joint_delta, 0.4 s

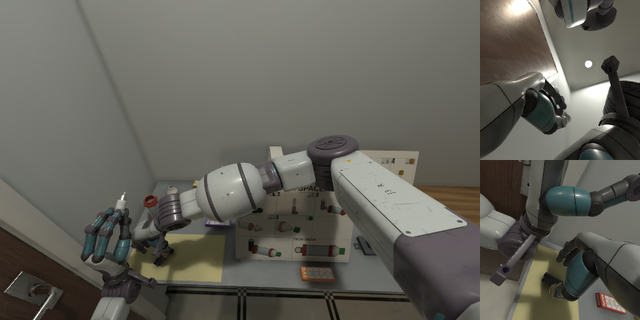R joints 87 10 -108 104 50 -41 39, 441 283 77, -6 1 -100, 29 96 -1, 57, tips 21 19 153, 34 96 154, 9 97 155. L joints -10 18 3 109 18 75 16, 432 312 302, 78 -20 60, 55 -26 -80, 12, tips 22 -39 153, 34 -73 154, 9 -72 155. Torso joints 550. Base. Camera 137 -4 737, 76 -3 -65, -5 -100 0

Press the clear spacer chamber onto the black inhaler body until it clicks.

R487492496505442490506500t500501500i500500500m500500500 L502498506501505502499488t500491497i499505499m501505498 B500500500
